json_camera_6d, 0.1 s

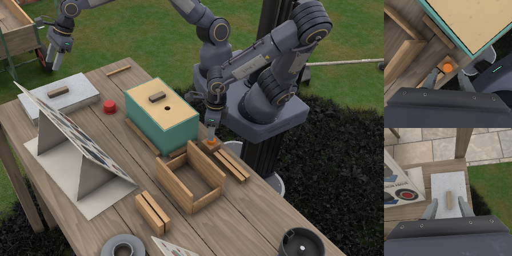R -513 -240 1431, -41 81 41, -60 -58 55, 50. L 70 12 1351, -4 71 70, 21 -68 70, 50. Base. Camera 1049, 4 -71 -71
{"right": {"position": [-0.513, -0.240, 1.431], "rotation": [-0.687, 0.016, -0.726, -0.598, -0.581, 0.552], "gripper": 0.050}, "left": {"position": [0.070, 0.012, 1.351], "rotation": [-0.976, -0.178, 0.122, 0.212, -0.681, 0.701], "gripper": 0.050}, "base": [0.000, 0.000, 0.000]}

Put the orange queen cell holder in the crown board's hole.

{"right": {"position": [-0.513, -0.240, 1.431], "rotation": [-0.687, 0.016, -0.726, -0.598, -0.581, 0.553], "gripper": 0.050}, "left": {"position": [0.071, 0.016, 1.356], "rotation": [-0.976, -0.178, 0.122, 0.212, -0.681, 0.701], "gripper": 0.050}, "base": [0.000, 0.000, 0.000]}
